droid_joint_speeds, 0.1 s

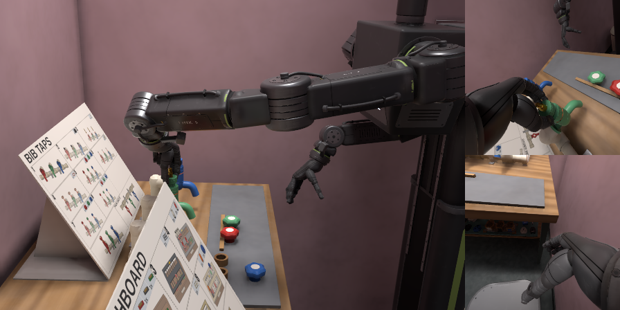R joints -54 2 10 136 24 -55 30, 208 -199 -25, -3 54 -84, 84 -44 -31, 81, tips 13 -10 103, 18 89 104, 3 90 105, -11 90 102, -24 88 86. L joints 80 9 -90 35 124 -80 -91, 600 40 143, 0 -1 -100, 35 93 -1, 25, tips 12 -21 104, 20 -58 105, 5 -57 106, -8 -36 47, -18 -35 43. Torso joints 759. Camera 574 1099 570, -11 -94 -33, -99 10 3

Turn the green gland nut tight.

[0.00, 0.00, 0.00, 0.01, 0.00, 0.00, 0.00, 0.00, 0.000, 0.000, 0.000, 0.000, 0.000, 0.000, 0.000, 0.000, 0.000, 0.000, 0.000, 0.000, 0.000, 0.000, 0.000, 0.04, 0.82, -0.18, 1.59, -0.25, 1.41, 1.94, 0.68, -0.003, 0.009, 0.001, -0.004, -0.009, 0.001, 0.000, -0.010, 0.002, 0.000, 0.000, 0.000, 0.000, 0.000, 0.000, -0.002]
